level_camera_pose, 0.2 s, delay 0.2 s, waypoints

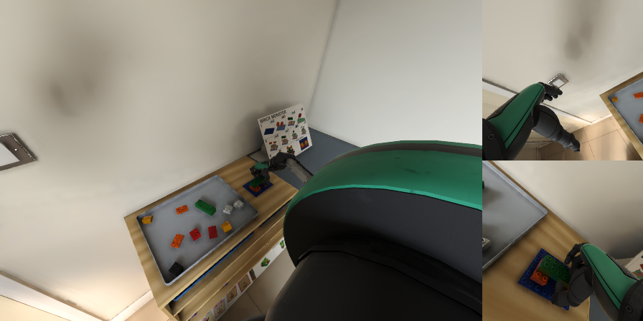R 100 605 622, -2 100 2, -67 -3 74, 25, tips 17 19 106, 17 75 107, 6 43 73, -10 41 62, -22 39 57. L -394 123 203, -1 100 0, 71 1 -70, 96, tips 15 12 123, 21 -106 124, 4 -106 125, -13 -107 122, -28 -104 102. Base. Head -45 37. Camera 644, 1 61 79, 100 -2 0
R525651405498600502433497574025t500500500i500500500m500500500r500500500l500500500 L401531301499600500571501430096t500500500i500500500m500500500r500500500l500500500 B500500500 E500500

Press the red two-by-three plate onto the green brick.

R520646399498600501432497574024t500501500i500499500m500500501r500500503l501500502 L401531301500600500571500430096
